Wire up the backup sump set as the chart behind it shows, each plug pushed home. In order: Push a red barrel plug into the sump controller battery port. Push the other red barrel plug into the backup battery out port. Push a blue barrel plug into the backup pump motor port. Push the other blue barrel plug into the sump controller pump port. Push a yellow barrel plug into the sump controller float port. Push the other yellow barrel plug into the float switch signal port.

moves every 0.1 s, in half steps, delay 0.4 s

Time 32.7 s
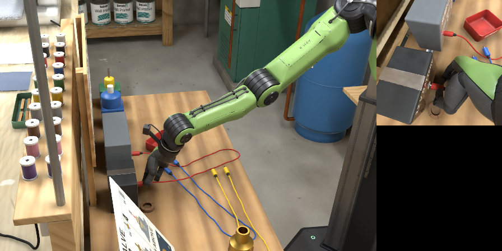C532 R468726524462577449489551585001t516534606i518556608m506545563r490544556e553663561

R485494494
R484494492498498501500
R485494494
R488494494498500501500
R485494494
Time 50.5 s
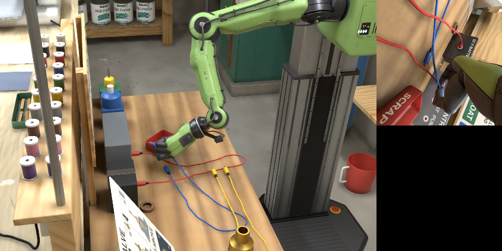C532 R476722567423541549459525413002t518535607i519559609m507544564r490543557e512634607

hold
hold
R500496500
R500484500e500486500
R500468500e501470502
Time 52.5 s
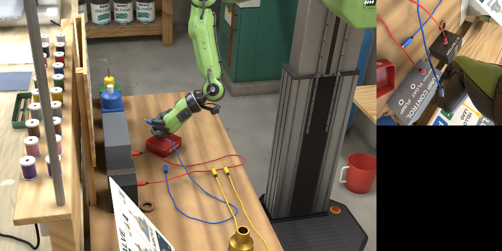C532 R473700567420539545466533412002t518535607i519559609m507545563r490543556e512610606

R501500502 B500500463
R499500506 B500500448
B500500439
B500500439
B500500447
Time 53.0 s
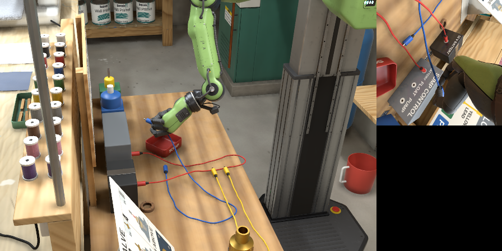C532 R471700572421538548463533413002t518535607i519559609m507545563r490543556e511610613

B500500462
B500500480
R502500496
R501500494
hold
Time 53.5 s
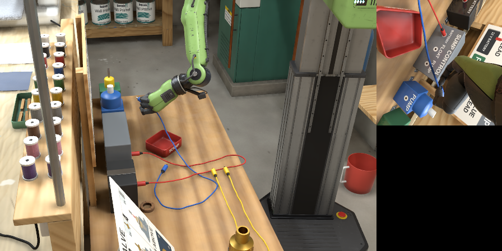C532 R463700607433539563446533422002t518535607i519559609m507545563r490543556e509610637

hold
hold
R501504504505494496500
R503512510511488491500
R502518516515482486500
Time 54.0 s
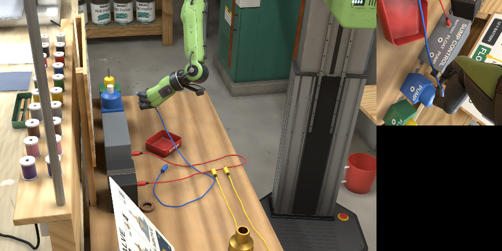C532 R462700610434539565444533424002t518535607i519559609m507545563r490543556e510610638

R501524522518478484500t504522485r500500499
R500526523519476483500
R498526524519476483500
R497528522521476481500
R497528522519474483500
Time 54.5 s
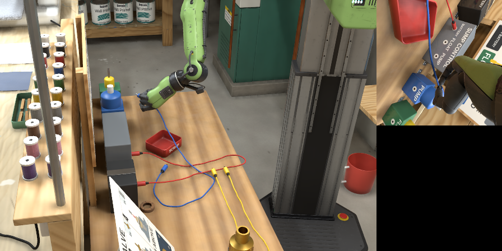C532 R463703612430538561455543422002t518535607i519559609m507545563r490543556e509608638

R495530524518474481500
R492530526517474482500
R489528521514472482500
R486526518510472480500i504480486
R484522515504476482500
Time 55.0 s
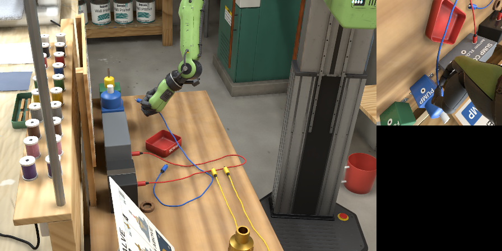C532 R461710618424539552481563425002t520534607i519558608m507545563r490543555e510608641

R482516509499482486500t500523483i504481487
R484510502497488490500
R487506500497494492500
R494504499498498497500
hold
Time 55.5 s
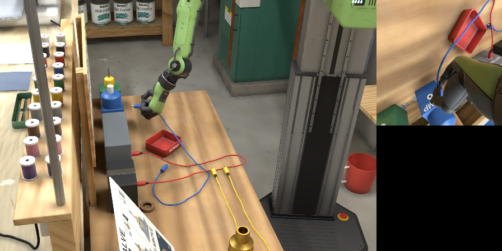C532 R457718622420547537510571430002t522534608i519557607m507545563r490543555e511610644

R500500500
hold
hold
R500512510503496500500t499524482
R500524523504492502500
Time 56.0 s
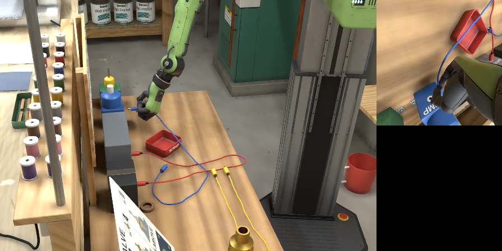C532 R455719622421551533516569429002t522534608i519557607m507545563r490543555e512611645

R495528526
R488524524497496500500
R484516515494498499500
R480508507494500499500
R483504501494500499500
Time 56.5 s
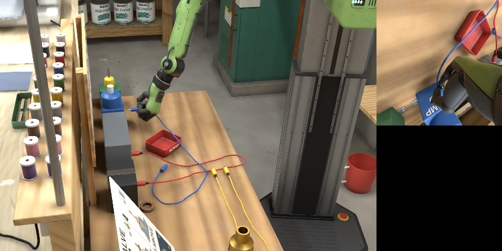C532 R455722625419550531517570431002t521534608i518557607m507545563r490543555e515616649

R484500499494500499500
R487498500
R490498500497500500500
R490498497497500500500t500517489i503484490
R492498499497500500500t497499503i500501503m500498512r501497511
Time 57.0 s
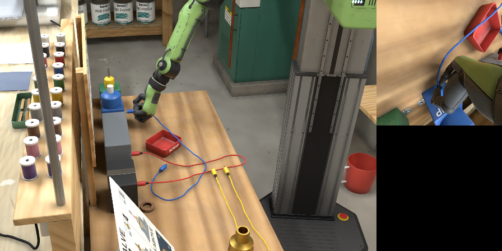C532 R451726628419552528519567428002t521534608i518557607m507545563r490543555e518621649

Rt497501503i500499503
R496500501t497503502i500498502
R499500498i499501500
R499500498t497506499
Rt497504497i500496498
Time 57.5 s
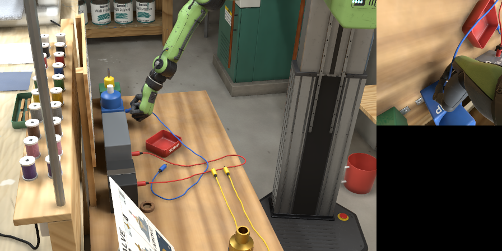C532 R449725628420554526519565426000t521541607i520552608m507543570r490540564e518622649

Rt499512491i503487492m500500499r500500498
Rt500519484i505480485m500500497r500500497
Rt501522482i505478483m500500497
Ri505480484m500500497r500500497
R500498500m500500497r500500497
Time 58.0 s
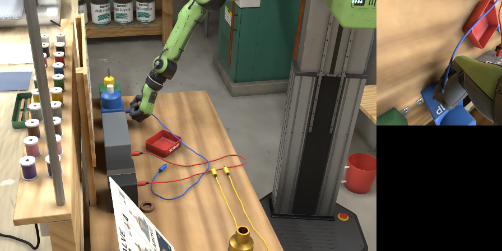C532 R449725628420554527519565426000t521542608i519554609m507544573r491540566e518622649

R498502501m500500497
R498504504t500520485i504482486m500500497r500500497
R499506506t500519486i504482487m500500497
R499506506t499515489i503486490m500500497r500501497
R499506506t499514490i503486491
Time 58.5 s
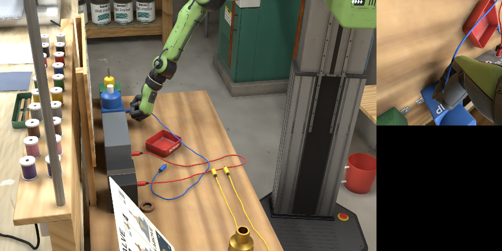C532 R448725628420553527519565426000t521543607i519551607m507544568r491540561e518622649

R499506506t499515489i503486490
R498504504498502501500t499516488i503485489r499501499
Rt500518486i504483487
R500500500500500500500t500519486r500501499
Rr500501499
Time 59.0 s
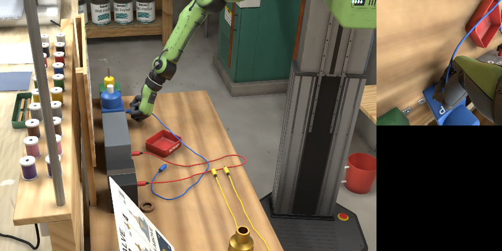C532 R448727629419553526519565426000t521543607i519551608m507545563r491541557e519625649

Rt500518486
R500498500i504483488
R503498500i504483487
R511498501502504499500
R521498504500510497500t500519486
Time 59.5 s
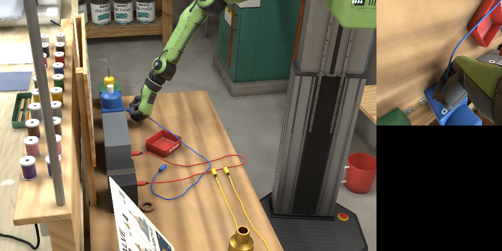C532 R448727630419553526518564426000t521543607i519551607m507544563r490543556e519625649

R526496505499518498500t500520485i504482486
R526496505497526500500
R524496505495532504500
R519498505494532505500
R518498507492532506500
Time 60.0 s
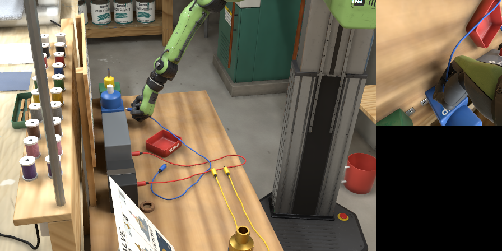C532 R451727631422554532513564425000t521543607i519551607m507544563r490543556e519622650

R515500506490532507500
R512500506490532507500
R512500506489532509500
R511500504489530509500
R510500503490530510500
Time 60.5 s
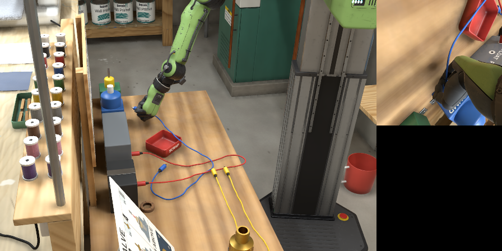C532 R456726633431554549491560421000t521543607i519551608m507544563r490543556e519621651

R510500503490530510500t500517487i504484488m500501498r500501499
R510500503489530511500t499513490i503488491m500501497r500501498
R508500504489530511500t498508493i502492494r500501498
R508502504489530511500t497504496i501496497m500501497r500501498
R506502505489530511500t497499499i500501500m500501499
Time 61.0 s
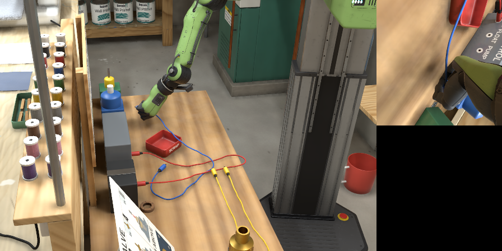C532 R459727635443554562463550422000t521543607i519551607m507545563r490543556e520624651

R506502505489530511500m500499503r500499502
R505502504490530513500m500498506r500498504
R507502502490530513500t499500499m500498506r500498505
R507502502490528513500m500499504
R505504504490528513500t500502499i501498499m500500503r500500502
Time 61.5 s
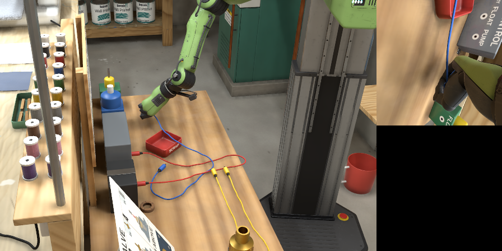C532 R462727636456556570438537431000t519541606i519553607m507546559r490544554e522628651

R505506504488530514500t501511493i502490493r500500502
R505506504488530514500t503518487i504484487m499500500r500500501
R505506504490528513500i503484487m500500497r500501497
R505508504490528513500t502513491i503488491r500501497
R505510504490528513500t501508494i502493496m500500497
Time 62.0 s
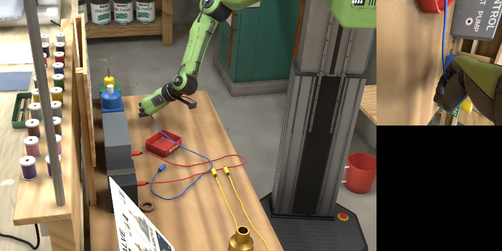C532 R464729637469559574418522448000t519541605i520553607m507544567r490542559e525634650

R502512503490528513500t500503497i501498499m500500497r500501498
R502514503490524510500t499499500i500502501r500501498
R502514503493520508500m500501500r500500499
R501516502495514504500t500499500m500500503r500499502
R503516500496508501500t501505497i501495497m500500504r500498504
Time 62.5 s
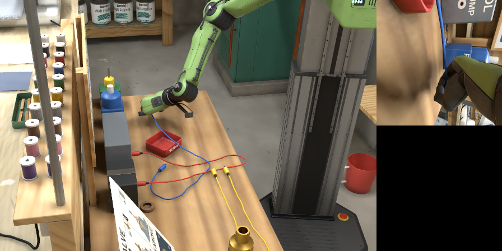C532 R466731638482564574405507470000t518542605i519552606m507544564r490543557e528641646

Rt503513491i503488491
Rt503518486i504483487m500501500r500500501
Rt502514490i503487491m500500497r500501497
Rt501510493i502492495m500500497
Rt501507495i502495497r500500499
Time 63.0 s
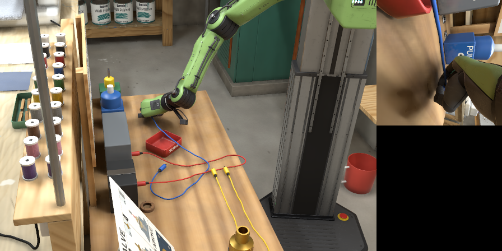C532 R466736639489568573401502484000t518541604i520553606m507544565r490542558e530645642

Rt500499498i500502500m500500502r500499503
Rt499488501i498513502m500499506r500498506
Rt499482503i497519504m500497508r500498508
Ri497515502m500499508r500499506
Rt500493501i499506501m500501506
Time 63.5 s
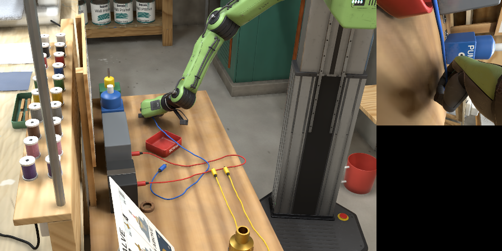C532 R466736639489568573401502483000t519542604i521552605m507544563r490542557e530645642

Rt500499500i499500500
Rt500501500i500498500
hold
Rt500502500
Ri500499500
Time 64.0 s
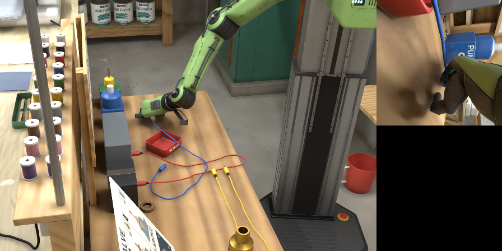C532 R466736639489568573401502483017t518524606i517570608m507543574r490540566e530645642

hold
Ri500499500
hold
R499500498t499493500i499506499
R501498494t498487503i498513502
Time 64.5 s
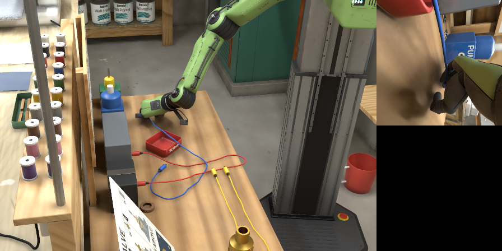C532 R466736639489568573401502483015t518526606i517568608m507544574r490540566e530645642

R503496490
R501496489
R500496487
R497496487
R497498490
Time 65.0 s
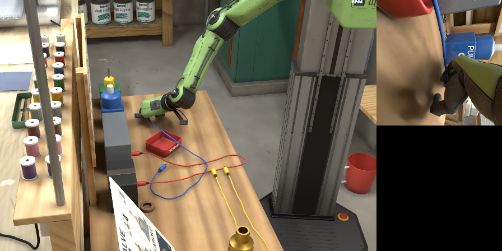C532 R467735638489568573401502483028t516517608i516577609m507544575r490540566e530645642

hold
hold
R500498500
hold
hold
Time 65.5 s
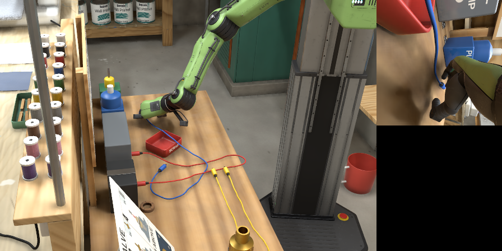C532 R466735635489568573401501483033t516514609i515581610m507544575r490540566e530645641

hold
R503478500501498504500t500501499i500498498
R504454499505496509500t501509497i501490497
R509434495507494512500t502512497i502488498
R518430491508494514500t501510498i501490499
